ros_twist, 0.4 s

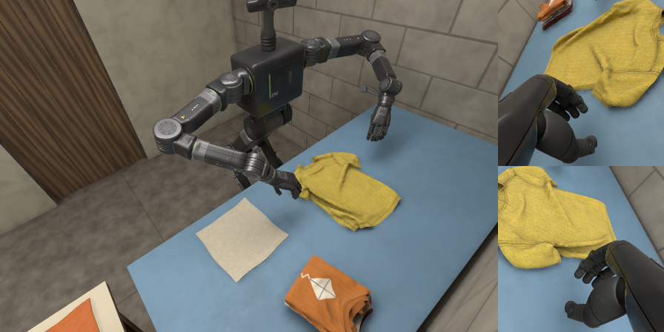R 374 -257 910, -4 9 -100, 53 85 5, 34, tips 15 22 125, 21 71 125, 4 71 125, -12 71 122, -27 72 109. L 386 260 910, -4 -8 -100, -47 88 -5, 34, tips 15 -21 124, 21 -70 126, 4 -71 125, -12 -72 121, -28 -73 109. Base. Camera 873 -732 1712, -61 39 -69, 61 79 -9

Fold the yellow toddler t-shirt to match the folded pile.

right_twist: {linear: {x: -0.024, y: 0.045, z: -0.011}, angular: {x: -0.04, y: -0.06, z: 0.24}}
right_gripper: {position: 0.022}
right_thumb: {thumb_x: 0.000, thumb_y: 0.027, thumb_z: -0.006}
right_index: {index_x: 0.000, index_y: -0.014, index_z: -0.002}
right_middle: {middle_x: 0.000, middle_y: -0.006, middle_z: -0.002}
right_ring: {ring_x: 0.000, ring_y: 0.000, ring_z: 0.000}
right_little: {little_x: 0.000, little_y: 0.000, little_z: 0.000}
left_twist: {linear: {x: 0.012, y: -0.050, z: -0.014}, angular: {x: 0.02, y: -0.07, z: -0.49}}
left_gripper: {position: 0.022}
left_thumb: {thumb_x: 0.000, thumb_y: -0.011, thumb_z: -0.001}
left_index: {index_x: 0.000, index_y: 0.006, index_z: -0.003}
left_middle: {middle_x: 0.000, middle_y: 0.004, middle_z: -0.001}
left_ring: {ring_x: 0.000, ring_y: 0.000, ring_z: 0.000}
left_little: {little_x: 0.000, little_y: 0.000, little_z: 0.000}
cmd_vel: {linear: {x: 0.000, y: 0.000}, angular: {z: 0.000}}
